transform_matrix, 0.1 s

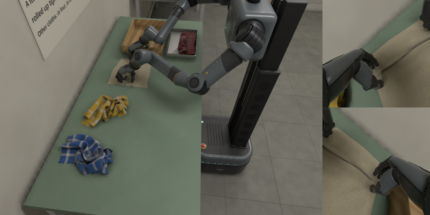R 658 -135 25, 0 0 -100, 100 -8 0, 30, tips 17 23 124, 26 70 124, 6 70 124, -13 40 67. L 675 77 24, 1 0 -100, -100 7 -1, 46, tips 16 -15 124, 26 -78 125, 6 -78 124, -13 -40 66. Base. Camera 391 1151 963, 5 -68 -73, -100 -8 1
right matrix: 0.076 0.997 0.001 0.658 0.997 -0.076 0.003 -0.135 0.003 0.001 -1.000 0.025; gripper: 0.030; thumb: 0.017 0.023 0.124; index: 0.026 0.070 0.124; middle: 0.006 0.070 0.124; ring: -0.013 0.040 0.067
left matrix: -0.075 -0.997 0.010 0.675 -0.997 0.075 0.000 0.077 -0.001 -0.010 -1.000 0.024; gripper: 0.046; thumb: 0.016 -0.015 0.124; index: 0.026 -0.078 0.125; middle: 0.006 -0.078 0.124; ring: -0.013 -0.040 0.066
base: 0.000 0.000 0.000

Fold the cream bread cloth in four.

right matrix: 0.076 0.997 0.000 0.657 0.997 -0.076 0.004 -0.135 0.004 0.000 -1.000 0.020; middle: 0.006 0.071 0.125; ring: -0.013 0.040 0.066
left matrix: -0.075 -0.997 0.009 0.675 -0.997 0.075 0.000 0.077 -0.001 -0.009 -1.000 0.020; thumb: 0.016 -0.015 0.123
